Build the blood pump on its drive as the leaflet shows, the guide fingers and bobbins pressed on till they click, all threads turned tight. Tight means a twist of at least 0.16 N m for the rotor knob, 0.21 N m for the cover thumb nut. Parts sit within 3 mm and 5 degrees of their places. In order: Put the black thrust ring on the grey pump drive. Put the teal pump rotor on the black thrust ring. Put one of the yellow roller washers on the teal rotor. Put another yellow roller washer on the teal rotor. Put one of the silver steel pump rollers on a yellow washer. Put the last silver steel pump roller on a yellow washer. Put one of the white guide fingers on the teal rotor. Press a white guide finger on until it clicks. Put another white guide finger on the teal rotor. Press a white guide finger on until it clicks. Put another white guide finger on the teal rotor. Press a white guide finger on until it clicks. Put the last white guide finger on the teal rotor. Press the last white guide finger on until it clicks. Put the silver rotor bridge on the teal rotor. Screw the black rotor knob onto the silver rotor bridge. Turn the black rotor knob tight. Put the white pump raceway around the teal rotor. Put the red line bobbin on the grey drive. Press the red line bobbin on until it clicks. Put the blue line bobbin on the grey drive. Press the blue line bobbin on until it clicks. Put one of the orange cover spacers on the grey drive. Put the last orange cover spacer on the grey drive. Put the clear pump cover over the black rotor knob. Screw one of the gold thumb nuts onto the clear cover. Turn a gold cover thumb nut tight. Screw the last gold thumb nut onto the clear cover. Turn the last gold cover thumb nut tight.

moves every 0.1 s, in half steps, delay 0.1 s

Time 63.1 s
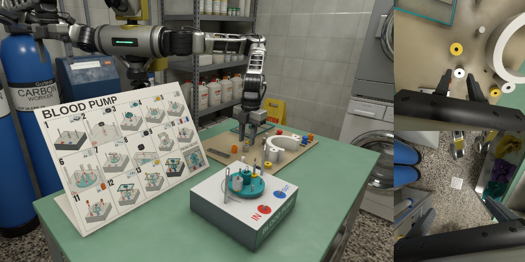C523 R375534481500600500595500470110e315491520 L547599452500600500571500429034e561520519

L500532498
L498526500
L500516500
L500508500
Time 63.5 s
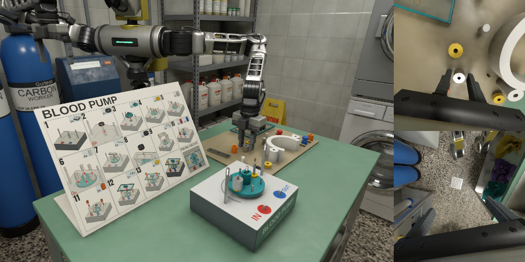C523 R375534481500600500595500470110e315491520 L547605452500600500571499430034e562520516

L500502500
hold
L500500500500500502466
hold
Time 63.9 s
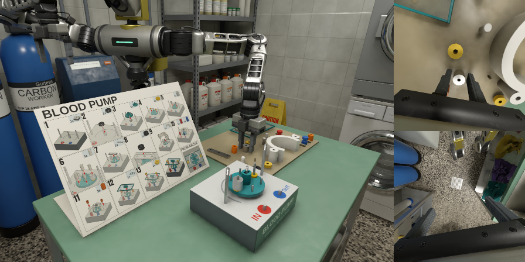C523 R375534481500600500595500470110e315491520 L548606452501600500572499430034e562520515

hold
hold
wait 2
L500488500
L498474498
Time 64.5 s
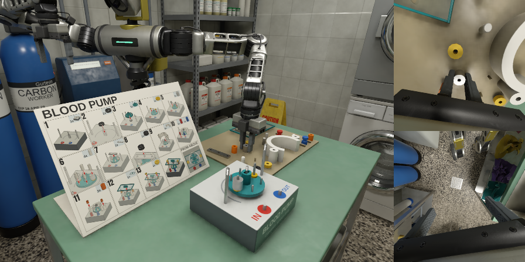C523 R375534481500600500595500470110e315491520 L548606452500600500572500430022e562520515

L489460484502496500500e500506496
L479452467502492500500
L464448441500488500500
L455450423500484500500
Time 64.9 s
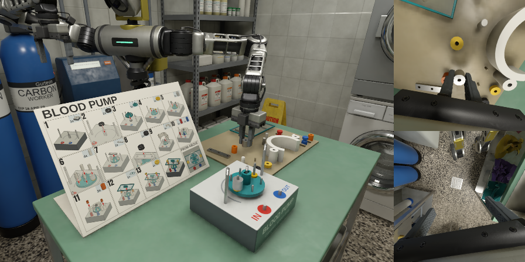C523 R375534481500600500595500470110e316491520 L545598448500600500574501432022e562520514

L457450413500480500500
L461448411500480500500
L469446409500480500500
L477446409498480500500
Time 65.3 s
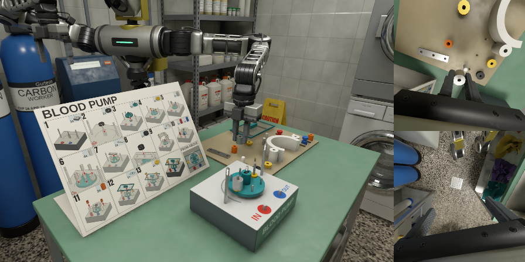C523 R375534481500600500595500470110e316491520 L536587430500600501582501443022e561519496

L487446406498480500500
L495446404500480500500
L503448404500480498500
L511452406498480498500e453478424
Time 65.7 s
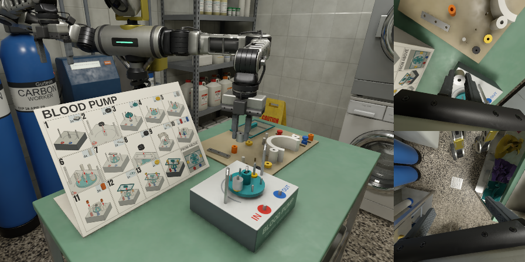C523 R375534481500600500595500470110e316491520 L533575409499600501590501457022e555517477

L517470405498482500500
L519492409498482500500
L518528431500486498500
L516548453500492498500
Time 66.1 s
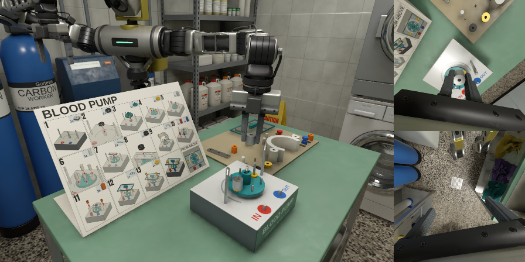C523 R375534481500600500595500470110e316491520 L535568388499600500596501471022e543513460

L511540478498496498500
L504520494
L502506502
L502502502
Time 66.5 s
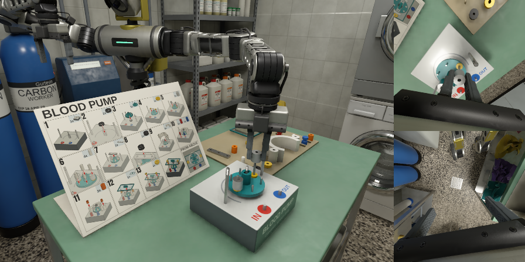C523 R375534481500600500595500470110e316491520 L537575382500600500597500474022e537515454

hold
hold
hold
L500502502
L498504502
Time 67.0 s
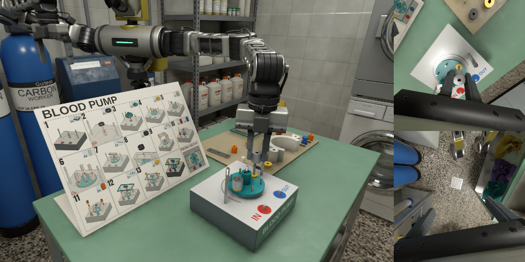C523 R375534481500600500595500470110e316491520 L538576382500600500597500474022e537516454

L498508500
L500510500
L500510500500500502500
L500508500
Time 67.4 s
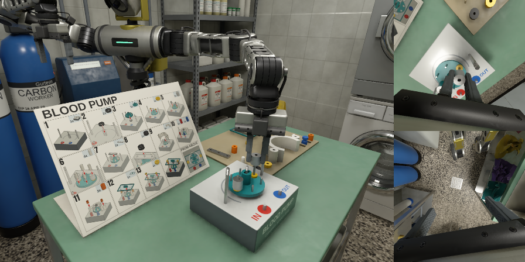C523 R375534481500600500595500470110e316491520 L537578382500600500597500474022e537516454

L500508500
L500510500
L500512500
L500510500
